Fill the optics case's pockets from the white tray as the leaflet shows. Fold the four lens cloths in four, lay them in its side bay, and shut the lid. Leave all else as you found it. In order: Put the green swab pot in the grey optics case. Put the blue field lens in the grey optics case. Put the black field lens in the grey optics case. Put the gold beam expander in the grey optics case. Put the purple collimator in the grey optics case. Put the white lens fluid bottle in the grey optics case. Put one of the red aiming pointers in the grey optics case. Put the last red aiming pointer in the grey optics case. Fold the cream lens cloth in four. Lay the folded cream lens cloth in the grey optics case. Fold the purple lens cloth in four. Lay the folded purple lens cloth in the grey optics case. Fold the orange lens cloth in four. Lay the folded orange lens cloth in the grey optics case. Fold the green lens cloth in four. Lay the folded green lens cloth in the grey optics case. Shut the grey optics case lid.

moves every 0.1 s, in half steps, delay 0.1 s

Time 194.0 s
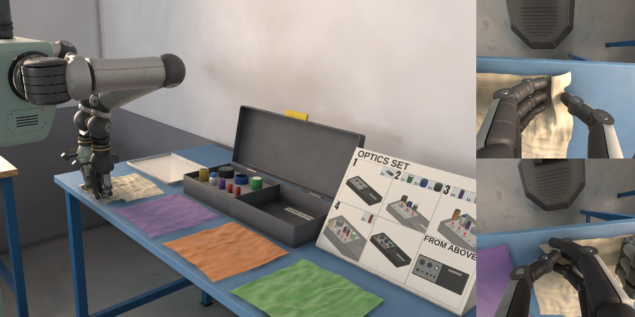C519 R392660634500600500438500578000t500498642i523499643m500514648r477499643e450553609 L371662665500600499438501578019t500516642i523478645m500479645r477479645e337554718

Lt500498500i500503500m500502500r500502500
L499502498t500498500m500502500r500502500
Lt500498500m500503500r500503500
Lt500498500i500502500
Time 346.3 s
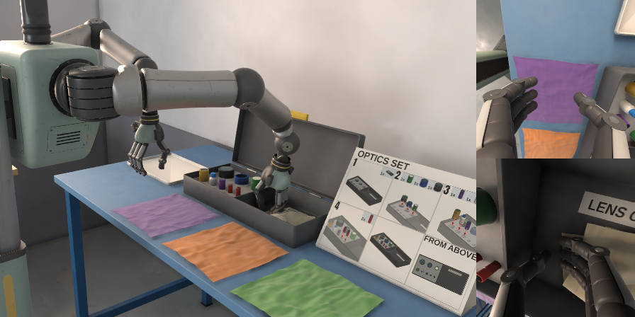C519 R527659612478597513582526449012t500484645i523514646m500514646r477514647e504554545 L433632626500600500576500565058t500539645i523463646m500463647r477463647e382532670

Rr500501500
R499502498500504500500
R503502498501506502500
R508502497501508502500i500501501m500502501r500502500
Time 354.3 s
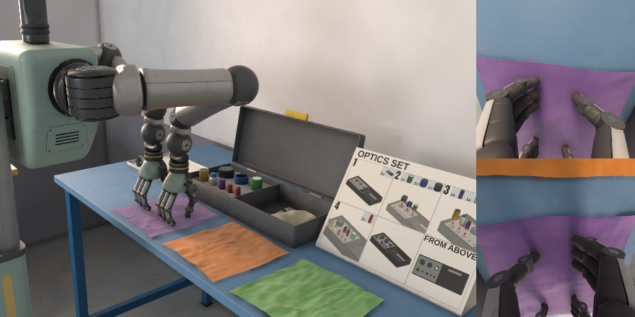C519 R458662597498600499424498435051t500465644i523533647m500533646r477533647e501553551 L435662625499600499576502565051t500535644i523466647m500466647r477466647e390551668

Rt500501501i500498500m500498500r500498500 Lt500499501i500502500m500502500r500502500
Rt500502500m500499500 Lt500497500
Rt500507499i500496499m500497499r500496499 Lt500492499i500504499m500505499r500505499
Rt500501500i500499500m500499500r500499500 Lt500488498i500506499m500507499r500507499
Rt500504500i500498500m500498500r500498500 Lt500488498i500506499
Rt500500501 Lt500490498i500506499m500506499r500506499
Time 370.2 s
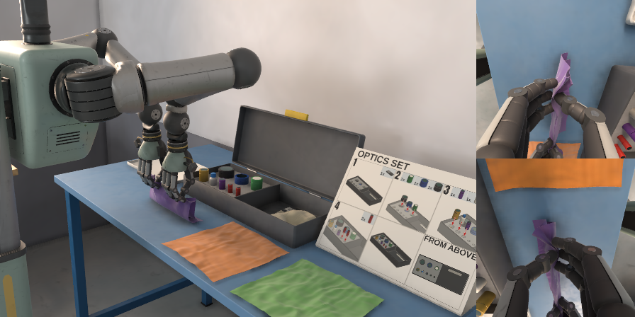C519 R459646598505600504424506435000t500494643i523503644m500511647r477503644e502543549 L435646625505600504576494565001t500507643i523494645m500488647r477494645e387540669

R477518480505500494500 L477518480505500494500
R477518480505500494500e494510515 L477518480507500492500
R477518480505500494500e494512515 L478518482507500492500
R477518480508500494500e491514517 L477518480505500494500
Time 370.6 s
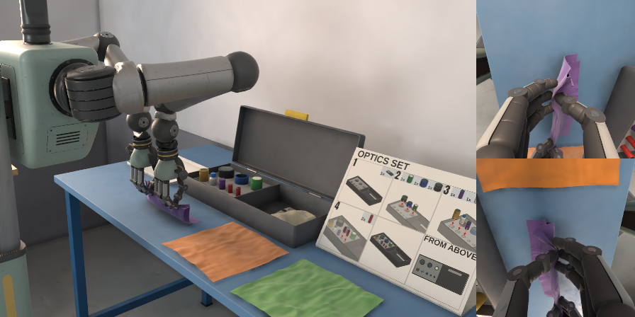C519 R455650594509599508424512436000t500494643i523503644m500511647r477503644e501545551 L431650622510599508576488564001t500507643i523494645m500488647r477494645e388542669

R478520482507500492500 L477518480506500495500
R480520480505500494500 L478518482506500495500
R478518482505500494500 L478518482505500494500
R478518482505500494500 L477520480507500492500
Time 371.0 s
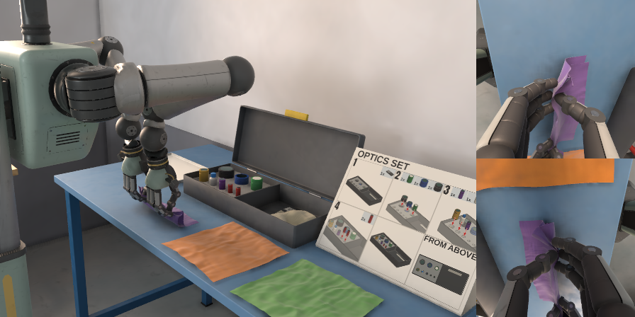C519 R450655590515598513425519437000t500494643i523503644m500511647r477503644e497549557 L426655617514598512575481564001t500507643i523494645m500488647r477494645e393547666

R477518480505500494500 L478518482507500492500
R480518480505500494500 L478518482504500495500
R478518482505500496500 L478518482502500496500
R481514485503500498500 L483514485503500498500
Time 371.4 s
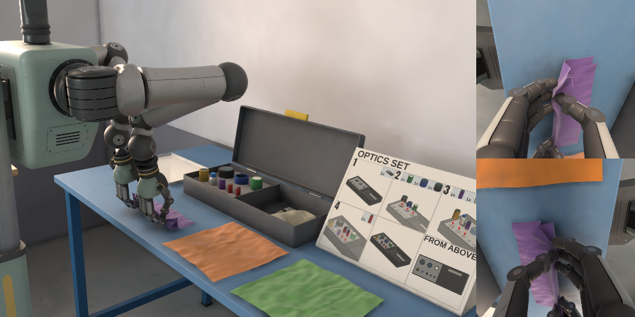C519 R445659586519597516426525437000t500494643i523503644m500511647r477503644e493554563 L422659614519597516574475563001t500507643i523494645m500488647r477494645e397551663

R489508489 L486508488e506520495
R495502494 Le496516505
hold
hold
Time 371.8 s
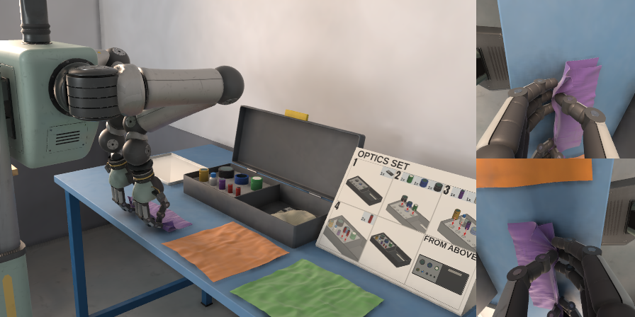C519 R444661585519597517426526437000t500494643i523503644m500511647r477503644e492555564 L420661612519597516574475563001t500507643i523494645m500488647r477494645e398554663

hold
R496498498t500506497m500492497r500501500e496490505 L498498497t500494498r500502500e494510505
R495498496t500501499i500503501m500495498r500503501e493484511 L496496495t500499500i500499500m500505499r500499501e492514506
Rt500495501i500507502m500499499r500507502 Lt500504502i500496501m500501500r500496502e487522510
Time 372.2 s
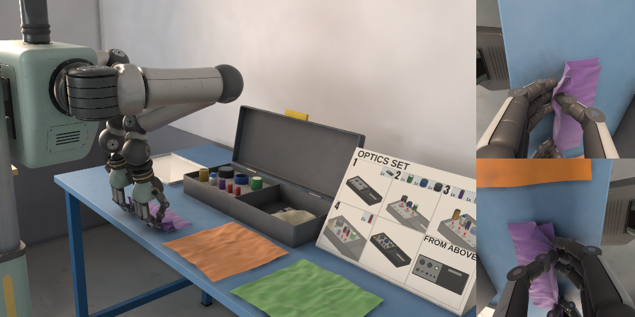C519 R444661585519597517426526437000t500494643i523504645m500511647r477504645e491553566 L420660612519597517574475563001t500507643i523494645m500489647r477494645e397556663

R498498497t500493502i500508502m500500499r500507502 Lt500506502i500495501m500500499r500495501e480536513
Rt500495502i500504501m500499499r500504501 Lt500504502i500497501m500501500r500497501e479540512
Rt500494502i500505501m500503501r500505501 Lt500506501i500496501m500497500r500495501
R498496497t500497501i500502501m500501501r500502501 L496498495t500503500i500498500m500499500r500498500
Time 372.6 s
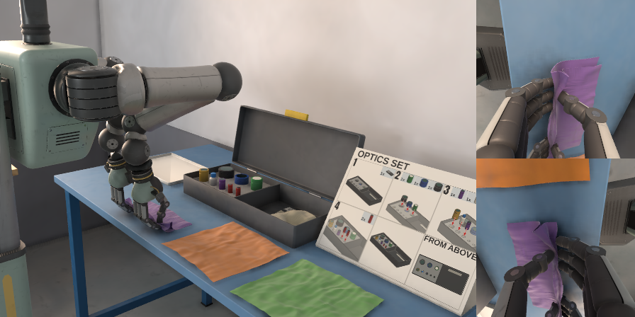C519 R443660584519597517426526437004t500489645i523510646m500510646r477510646e491553566 L420660612519597516574475563005t500512645i523490647m500489647r477490647e394562665

R494496495t500496500i500504500m500504500r500504500 L495496494t500504500i500496500m500497500r500496500e508486497
R492498493498500501500t500496500i500503500m500503500r500503500 L494498495500500500500t500503500e509478498
R492498493497500502500t500497500m500503500r500503500 L492498493497500502500t500503500i500497500m500497500r500497500e503478500
R491498492495500506500t500498500 L491498492495500506500e500480503
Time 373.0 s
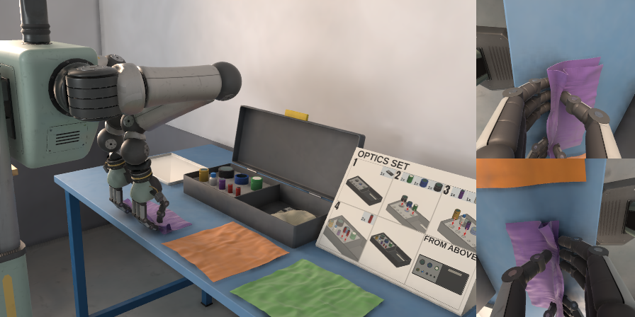C519 R443660584519597516426524437011t500484645i523514647m500514647r477514647e490553566 L419660611519597516574475563011t500516645i523486647m500487647r477486647e395560664

R487498490493500508500t500497500i500503500m500503500r500503500 L489498489492500509500t500503500i500497500m500497500r500497500e492486506
R483500485492500509500 L483500485492500509500e489498509
R479500483491500512500t500497500i500503500m500503500r500503500 L479500483492500509500t500503500i500497500m500497500r500497500
R479500483491500512500 L478500482491500512500
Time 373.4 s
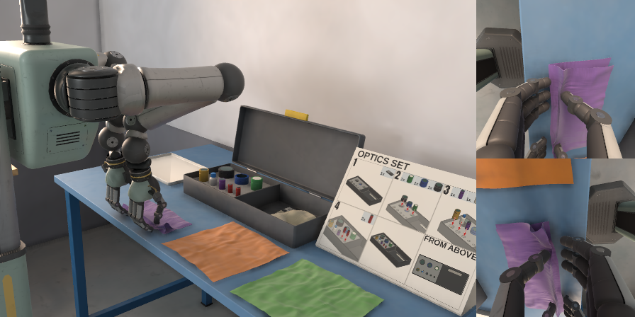C519 R439660581511599510425515436018t500481645i523517647m500517647r477517647e493554563 L415660608512599510575485564018t500519645i523483647m500483647r477483647e394558665

R481496482492500509500t500497500i500503500m500503500r500503500 L482494483491500512500t500503500i500497500m500497500r500497500
R483488485492500509500i500502500 L483488485492500509500i500498500r500498500
R490478490493500508500t500497500i500503500m500503500r500503500 L490478490493500508500t500503500i500497500m500497500r500497500
R494468495493500508500 L494470495493500508500i500498500r500498500
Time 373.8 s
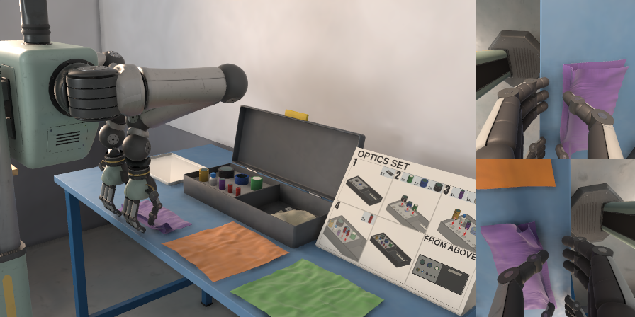C519 R436659578505600505424507436022t500479645i523519647m500519647r477519647e494554562 L412659605505600504576493565022t500521645i523481647m500481647r477480647e393557666

R504462502493500508500t500497500i500503500m500503500r500503500 L504462502495500506500t500503500i500497500m500497500r500497500
R514456512495500506500i500502500m500502500r500502500 L513456510495500506500i500498500r500498500
R523456520t500497500i500503500m500503500r500503500 L524456522t500503500i500497500m500497500r500497500e482448509
R532458528498500501500i500502500m500501500r500501500 L533458530i500499500m500498500r500499500e487430503
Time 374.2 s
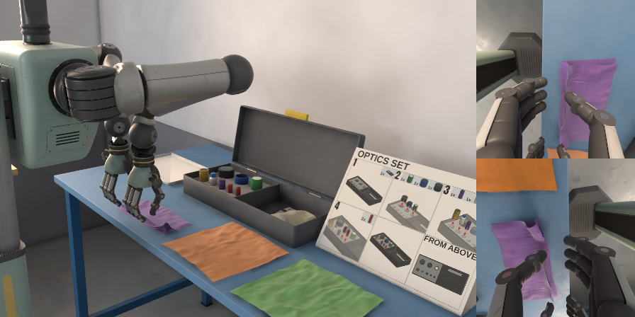C519 R438650579500600501424500435028t500476645i523522647m500522647r477522647e498547556 L414650607500600500576500565028t500524645i523478647m500478647r477478647e390551668

R537462532t500497500i500503500m500503500r500503500 L537462532t500503500i500497500m500497500r500497500e485444504
R541468534t500495500i500505500m500505500r500505500 L540468532t500506500i500494500m500494500r500495500e484468505
R537476532t500492500i500508500m500509500r500509500 L537476532t500508500i500491500m500492500r500491500
R532484528t500491500i500509500m500509500r500509500 L532484528t500509500i500491500m500491500r500491500
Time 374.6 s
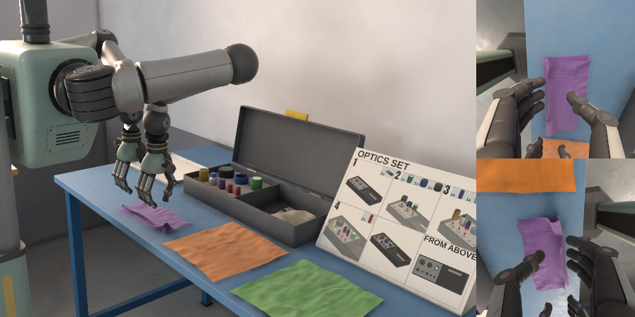C519 R447642587499600500424499435038t500471645i523527647m500528647r477527647e501539549 L423642615500600500576500565040t500529645i523472647m500472647r477472647e386539669

R521492517r500507500 L519492518
L506496505
hold
hold
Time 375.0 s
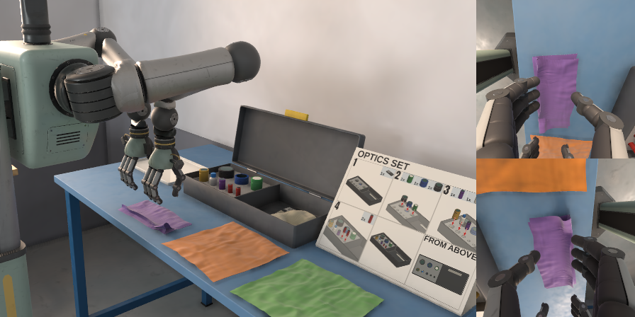C519 R450641590499600500424500435050t500465645i523534647m500534647r477534647e501539548 L426641617500600500576500565051t500535645i523466647m500466647r477466647e386538669

Rr500499500 L497498500
R497500502500508500500 L494498505
R495502504500516500500t500501500i500499500m500499500 L487496510
R492502506500524500500r500499500e496500508 L481494515
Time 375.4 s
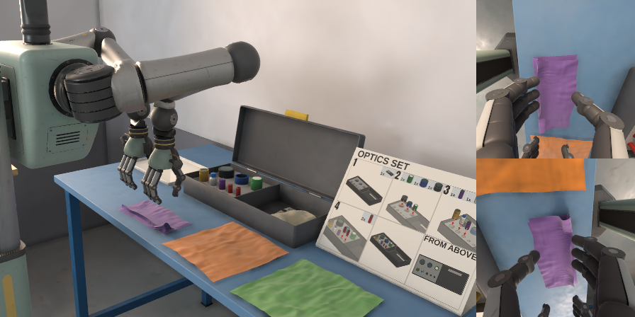C519 R450641590499600500420499440051t500465645i523534647m500534647r477533647e501539549 L425641618500600500576500565052t500535645i523466647m500466647r477466647e384538670

R491502507500530500500t500502500i500498500m500498500r500498500 L478492517
R491500507499534498500t500503499 L477492520
R491502507500534500500t500507498i500496499m500496499r500496499 L477492520
R491502507500534500500t500501500i500499500m500499500r500499500 L477492520
